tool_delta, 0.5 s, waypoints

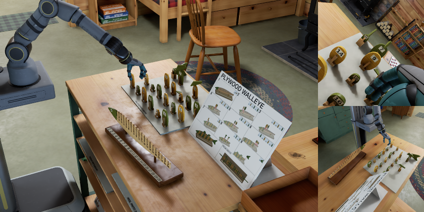R -108 939 1739, 0 100 0, 89 1 45, 38, tips 13 14 105, 18 65 105, 3 65 105. Base. Camera 1059, 0 53 85, 100 0 0

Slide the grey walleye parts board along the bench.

R521522512500500500500t500500500i500499500m500499500 B501500500
